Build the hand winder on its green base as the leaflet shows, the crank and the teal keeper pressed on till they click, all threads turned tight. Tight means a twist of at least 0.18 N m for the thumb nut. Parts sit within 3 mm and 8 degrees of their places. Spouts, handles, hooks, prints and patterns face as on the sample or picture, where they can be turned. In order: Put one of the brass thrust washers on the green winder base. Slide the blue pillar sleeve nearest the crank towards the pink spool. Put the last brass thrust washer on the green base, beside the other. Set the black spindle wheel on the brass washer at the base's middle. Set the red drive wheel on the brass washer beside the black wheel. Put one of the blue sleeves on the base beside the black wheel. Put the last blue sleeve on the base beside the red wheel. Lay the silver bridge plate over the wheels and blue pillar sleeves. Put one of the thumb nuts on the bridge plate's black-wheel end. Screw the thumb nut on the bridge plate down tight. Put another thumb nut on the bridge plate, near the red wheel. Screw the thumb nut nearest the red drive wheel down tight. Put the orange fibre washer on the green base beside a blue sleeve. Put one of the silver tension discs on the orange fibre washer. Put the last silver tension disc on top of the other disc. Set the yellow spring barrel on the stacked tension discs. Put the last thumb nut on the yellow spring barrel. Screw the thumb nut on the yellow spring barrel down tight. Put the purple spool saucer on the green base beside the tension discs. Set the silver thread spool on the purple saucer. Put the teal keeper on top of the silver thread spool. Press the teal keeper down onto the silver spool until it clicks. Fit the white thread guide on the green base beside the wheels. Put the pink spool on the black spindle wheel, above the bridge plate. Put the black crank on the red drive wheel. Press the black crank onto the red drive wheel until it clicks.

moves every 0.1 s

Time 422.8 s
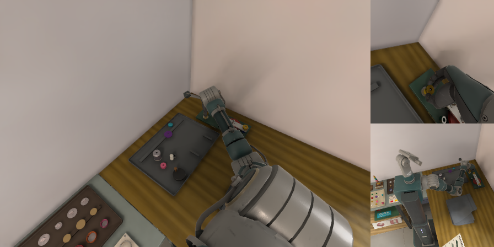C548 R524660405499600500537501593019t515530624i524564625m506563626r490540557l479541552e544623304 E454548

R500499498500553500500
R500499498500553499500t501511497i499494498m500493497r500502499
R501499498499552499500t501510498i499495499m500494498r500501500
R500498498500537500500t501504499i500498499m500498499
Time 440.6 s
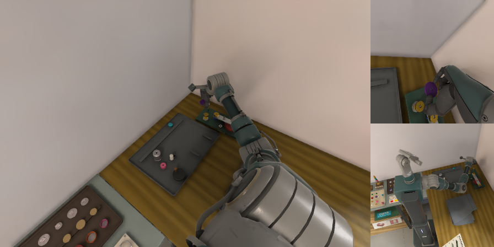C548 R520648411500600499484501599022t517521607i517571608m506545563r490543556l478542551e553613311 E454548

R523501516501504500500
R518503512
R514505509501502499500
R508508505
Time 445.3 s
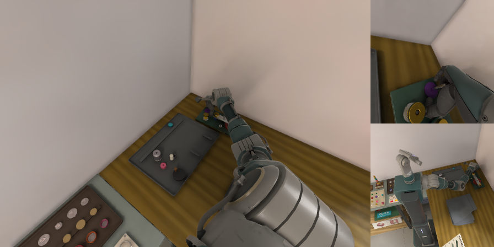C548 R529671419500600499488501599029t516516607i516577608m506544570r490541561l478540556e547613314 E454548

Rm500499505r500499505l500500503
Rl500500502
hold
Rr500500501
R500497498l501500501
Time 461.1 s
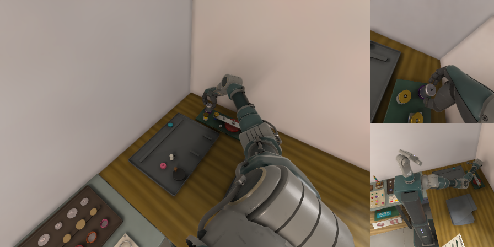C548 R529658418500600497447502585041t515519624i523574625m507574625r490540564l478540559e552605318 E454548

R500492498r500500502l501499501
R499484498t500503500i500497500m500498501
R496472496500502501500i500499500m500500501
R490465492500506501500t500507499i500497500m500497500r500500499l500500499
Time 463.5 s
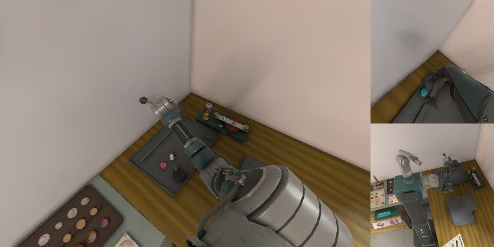C548 R477658392490599508541497591031t515524624i524570625m507570625r490540566l479539559e523628301 E454548

R501511499
hold
hold
hold
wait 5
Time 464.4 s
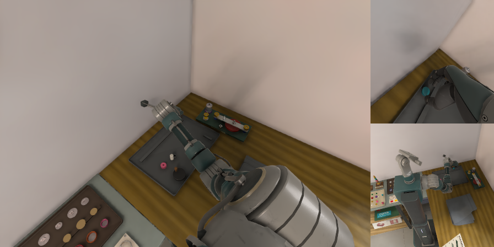C548 R477662392490599508541497591031t515524624i524570625m507570625r490540566l479539559e523629300 E454548

R499501499501504500500
R498504499501508500500
R498505499500510500500
R499505499500509500500
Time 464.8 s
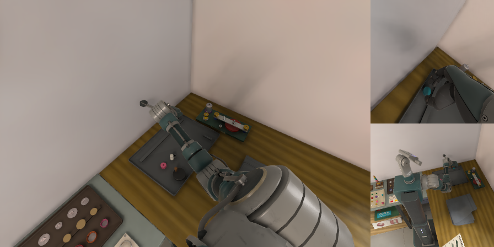C548 R476663392491599509547496588031t515524624i524570625m507570625r490540566l479539559e519629300 E454548

R499507499500506500500
R500509499500503500500
R501508499
R501506499
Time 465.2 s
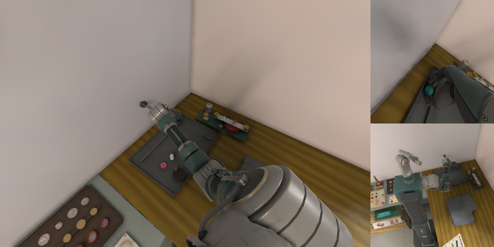C548 R476667392492599509554497584031t515524624i524570625m507570625r490540566l479539559e517629300 E454548

R500504498
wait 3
Rt500499500
hold
Rt500498500
hold
Rt500501500i500498500m500497500
Rt500504500i500495500m500495500
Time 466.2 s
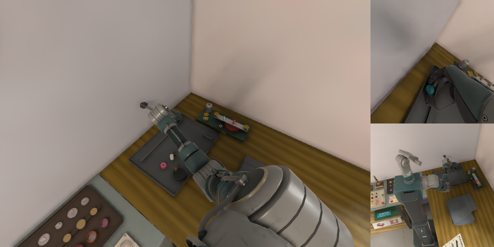C548 R476668392492599509554497584031t515524624i524569625m507570625r490540566l479539559e517629300 E454548

hold
Ri500495500m500495500
Rt500505500i500495500m500495500
Ri500495500m500495500
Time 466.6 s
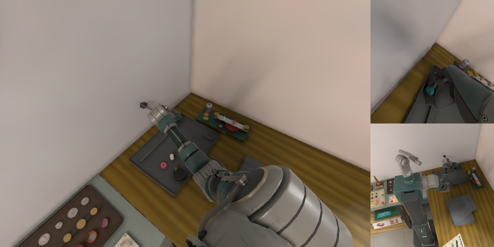C548 R476668392491599509553497584024t515526624i524564625m507565625r490540566l479539559e517629300 E454548

Rt500505500i500495500m500495500
Rt500502500i500499500m500499500
Rt501508498i499498499m500497498r500500499
Rt501513496i499496498m499496497r500500497l500500498
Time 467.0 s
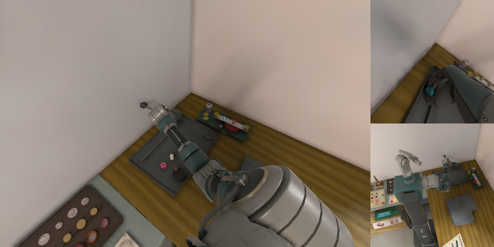C548 R476668392492599509554497584021t515526625i524562626m507562626r490540566l479539559e517629300 E454548

Rt501516496i499494498m499494497l500500497
Rt501514496r500500497
R501500499i499494498r500500497l501500497
Rm500494498r500500497
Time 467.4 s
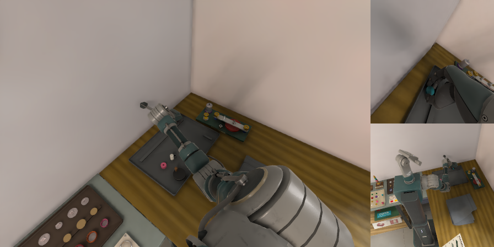C548 R476668392491599509553497584019t515528624i524561625m506562625r490540562l479539556e517629300 E454548

Rr500500497l501501498
R501499499r500500497l500500498
R501493499
R500485499r500501497l500500498e503497505
R499472499
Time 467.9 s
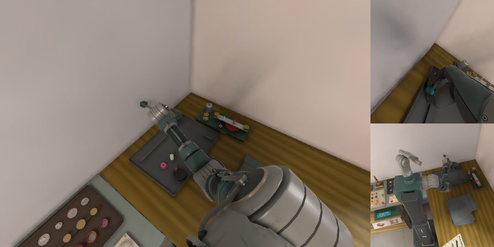C548 R476666392492599509554497584019t515528624i524561625m506562625r490540559l479539553e518629300 E454548

R501462499
R507454501500498500500i499494498r500501499l500501499
R516452506500496500500
R530464514500492500500
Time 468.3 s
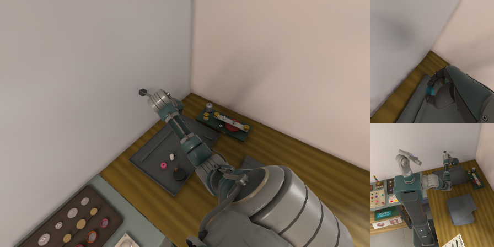C548 R479648393491599509551496586018t515528624i524561625m506562625r490541557l479540552e520626304 E454548

R542480520500489500500r499501499l500501499
R549492523501487500500
R551496524501487500500e542489507
R551498524501487500500r500502499
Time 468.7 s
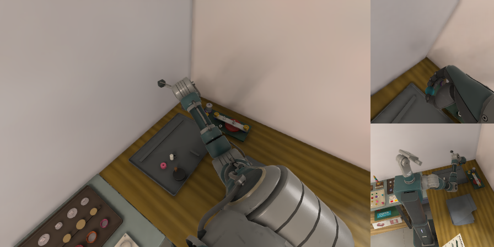C548 R498644403490599508536496593018t515528624i524561625m506562625r490542556l478541551e535623307 E454548

R550498524501487500500
R546499522500488500500
R542500519500489500500
R535500516501491500500
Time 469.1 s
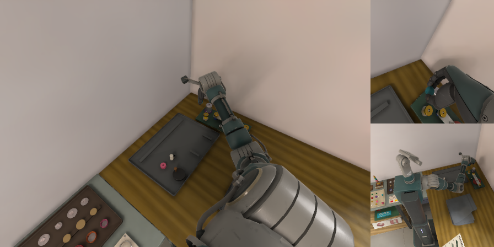C548 R515644412489599506521497598018t515528624i524561625m506562625r490543555l478541551e547617310 E454548

R528502512501493500500
R521502509501494500500
R516504507500496499500
R510509504500498499500
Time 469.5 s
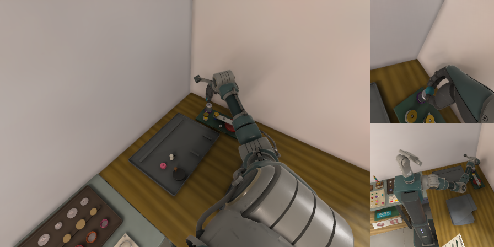C548 R527645418488599505510496599018t515528624i524561625m506562625r490543555l478541551e552613312 E454548

R504512501
R501509498
R500502498501500500500
hold
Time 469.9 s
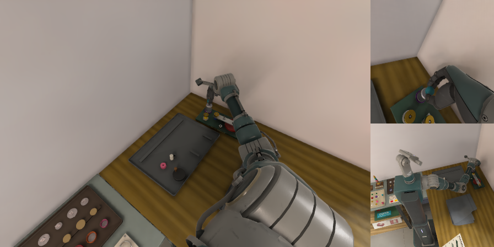C548 R529649418489599505509496600018t515528624i524561625m506562625r490543555l478541551e552613311 E454548

hold
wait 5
R501503498499500502500
R501507499498499504500
R501507499
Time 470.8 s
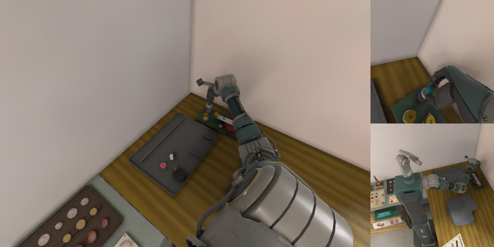C548 R529650418487599504509497600018t515528624i524561625m506562625r490543555l478541551e552613311 E454548

R501505499
R500503499
R500503498
R500502498
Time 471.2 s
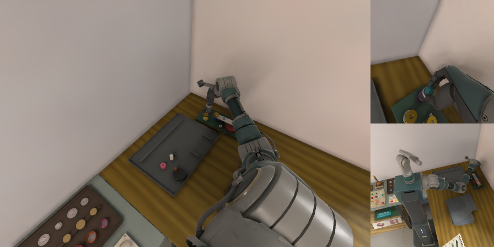C548 R529652418485599503508498600018t515528624i524561625m506562625r490543555l478541551e551614311 E454548

hold
hold
hold
hold
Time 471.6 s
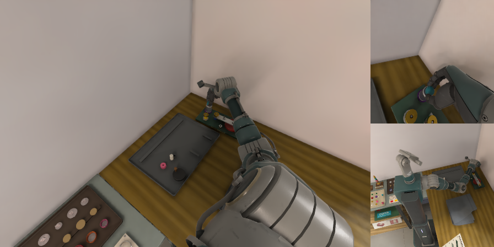C548 R529653418485599503508498600018t515528624i524561625m506562625r490543555l478541551e551614311 E454548

R500502499
R500505499
R500504498
hold
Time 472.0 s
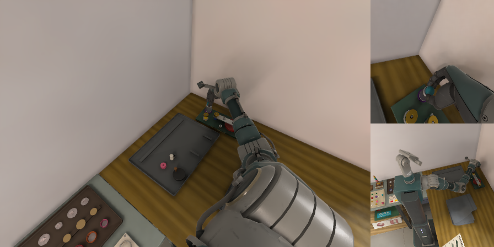C548 R529654418485599503508498600018t515528624i524561625m506562625r490543555l478541551e551614311 E454548

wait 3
Rt500507499i499497499m500497499
Rt499500500i500499500m500499500
Rt500499500i500501500m500501500
Rt500499500i500502500m500502500
Rt500498500i500503500m500503500
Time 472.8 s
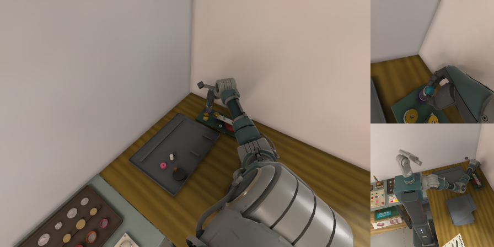C548 R529655418485599503508498600022t515526624i524563625m506564625r490543555l478541551e551614311 E454548

Rt500498500i500503500m500503500
hold
Rt501500500i500503500m500502500r500499502l500499501
R500494499m500502500r500498506l501498505
R500485499i500502500r500498505l500499504
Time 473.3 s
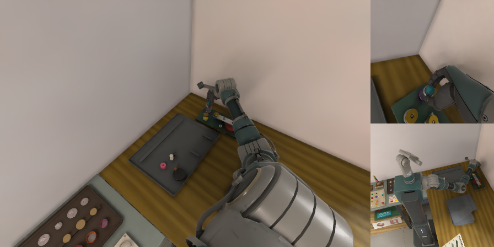C548 R529655418485599503508498600027t515525624i524566625m506567625r490543556l478541551e551614311 E454548

R499482501500500498500t500501500r500497504l501498504
R499487505499500494500r500498504l500499504
R499494508498500492500l501499504
R500497509498500492500l500501503
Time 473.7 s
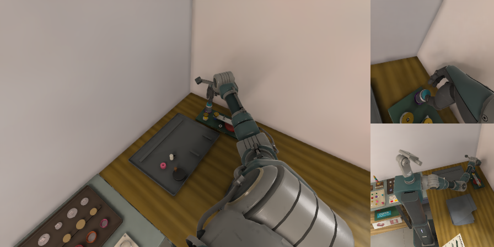C548 R529649420490600502508499600027t515526624i524567625m506568625r490539563l478539557e550611315 E454548

R500499507499500493500r500500502l501500502
R500500504499500495500l500500501
R500501501499500497500r500501501
Rr500501501
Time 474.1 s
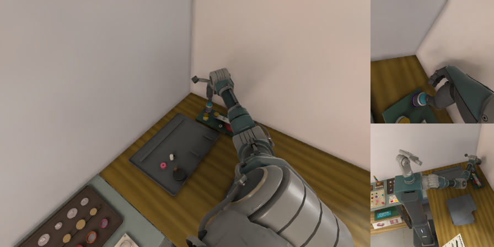C548 R529650423499600499508501600027t515526624i524567625m506568625r490539565l479539560e547608318 E454548

hold
hold
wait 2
R500502499
R500505500
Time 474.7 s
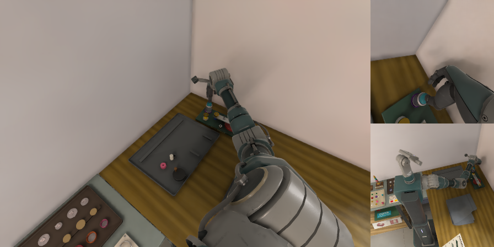C548 R529650423500600499508501600027t515526624i524567625m506568625r490540566l478539560e547608318 E454548

R500507500
R500511499
R500514498
R500517498
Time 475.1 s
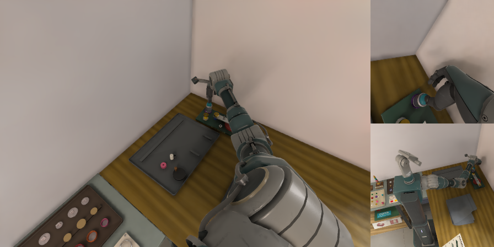C548 R529651425499600500508500600029t515524624i524567625m506568625r490540566l478539560e546608320 E454548

R500521498500500499500t500503500
R500524498
Rt499504500
hold
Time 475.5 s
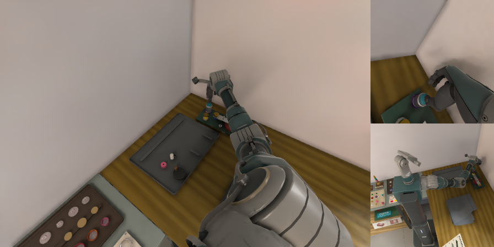C548 R529651426499600500508500600029t516524624i524567625m506568625r490540566l478539560e546608322 E454548

hold
R499526498t499504500
R499527498t499505501
hold
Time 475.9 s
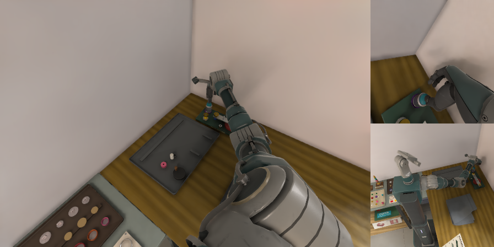C548 R529651427499600500508501600029t515524624i524567625m506568625r490540566l478539560e546607323 E454548

hold
R500519498t499506500
R500511498
R500503498
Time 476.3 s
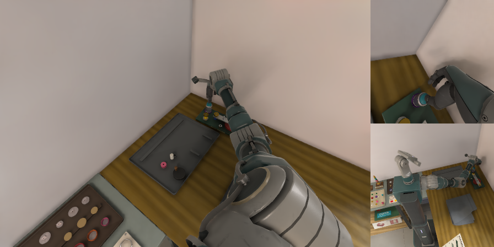C548 R529651425499600499508502600028t515525625i524567625m506568625r490540566l478539560e546607322 E454548

R500496496
R499494490
R499494484t499502500
R499499484t500497500
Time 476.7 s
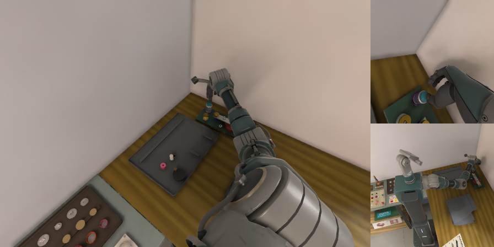C548 R529649420500600499508501600023t514530624i524567625m506568625r490540566l478539560e549609316 E454548

R499505489t501496500
R499511494
R499512497
R500507498
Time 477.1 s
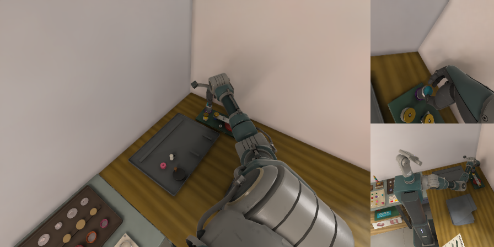C548 R529653418500600500508500600027t515526624i524567625m506568625r490540566l478539560e550612314 E454548

hold
hold
R500499499t500506500i500496500m500495500
hold
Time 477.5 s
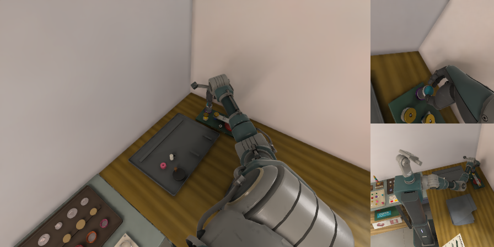C548 R529654418500600500508500600024t515527625i524566625m506566625r490540566l478539560e549612314 E454548

Rt500503500i500496500m500495500
Rt500500499i500495500m500495500
Rm500499500
Ri500495500
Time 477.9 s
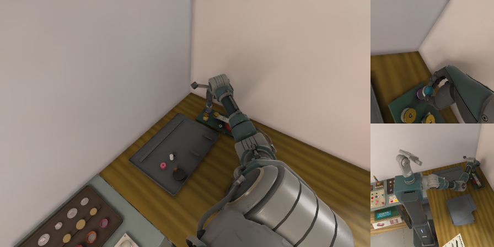C548 R529654418500600500508500600021t515526624i524561626m506563626r490540566l478539560e549612314 E454548

Rt500506499i499499500m500498499
Rt501512498i499498499m500495498r500500498l501501498
Rt501513497i499497498r500500497
Ri499496498l501501497
Ri499495498m499494498r500500497
R500498499i499495499r500500497l500500498
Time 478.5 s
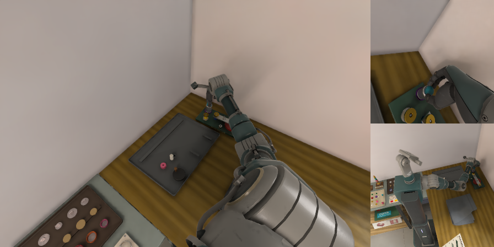C548 R529654418500600500508500600019t515528624i524562625m506562625r490540563l479540557e549612314 E454548

R500497499l500500498
R501496498r500500497l500500498
hold
Rt500512497r500501497l500501498
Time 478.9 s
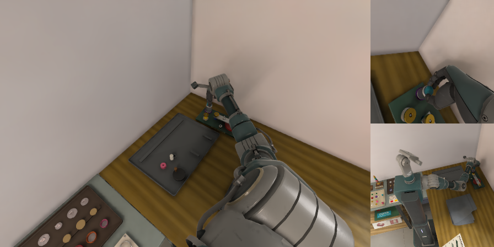C548 R529653418500600500508500600019t515528624i524562626m506562625r490540560l479540554e550612314 E454548

R500497499t500513497i499494498m500493497l500501498
Rt500515497i499493498r500501498l500501498
Rt500515496m500492497l500501498
Ri499493498r499501499
Rr499501499
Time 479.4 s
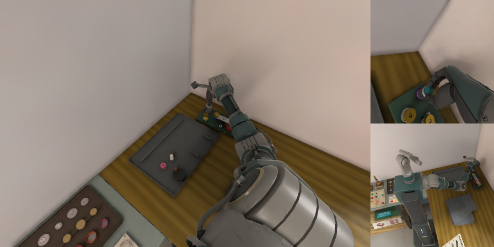C548 R529653418500600500508500600018t515528625i524561625m506562626r490542557l478542551e550612314 E454548

R500499498
R500501498
R500502498r500501499
hold
hold
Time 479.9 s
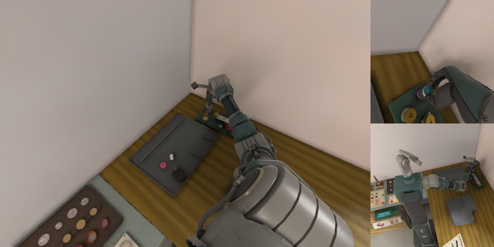C548 R529654418500600500508500600018t515528625i524561625m506562626r490542556l478542551e550612314 E454548

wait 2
R501500499t500512497i499495498m500494497
Rt500504499i500498499m500498499
R500499498t500499500i500501500m500501500
R500499498t500499500i500502500m500502500
Rt500498500i500502500m500502500
Rt500498500i500503500m500502500
Rt500495500i500507500m500506500r500499501l500499501
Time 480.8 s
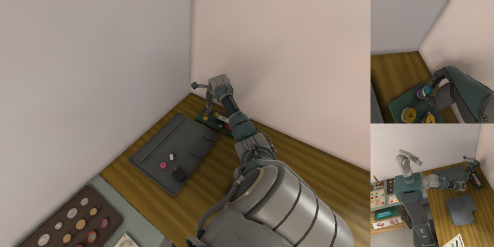C548 R529654418500600500508500600024t515525625i524564625m506564625r490543556l478542551e549612314 E454548

Rm500506500r500497503l500500503
Rt500498500r500498506l500499503
Rr500499504l501498506
Rt500501500r500500503
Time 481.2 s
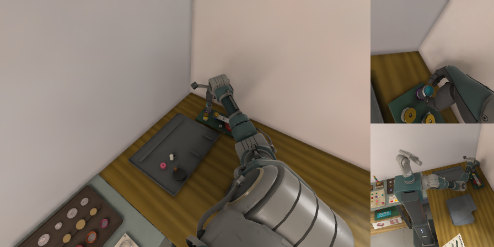C548 R529654418500600500508500600033t515522625i524570625m506570625r490540561l478540555e549612314 E454548

Rr500500502l500500503
Rr500500502l500500502
Rr500500502
Rr500500502
R500498499r500500502l501500501
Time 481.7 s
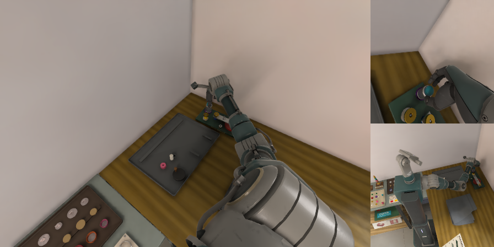C548 R529654418500600500508500600032t515523625i524570625m506570625r490540564l478539559e549612314 E454548

R500493498r500500502
R500486497
R497477493500499500500
R492472486500497500500t500504500i500497500m500497500
